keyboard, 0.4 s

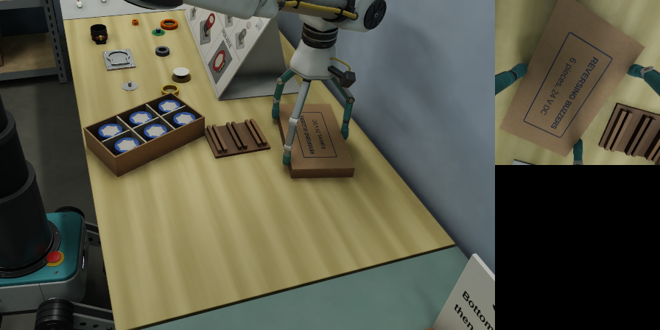R 145 604 792, 0 100 0, -99 0 -10, 153, tips 0 -84 199, 71 42 200, -71 42 200. Base. Camera 624, 4 66 75, 100 -6 0

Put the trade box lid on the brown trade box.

> r22 x17 thumb 0 2 0 index 0 -1 0 middle 2 -1 0
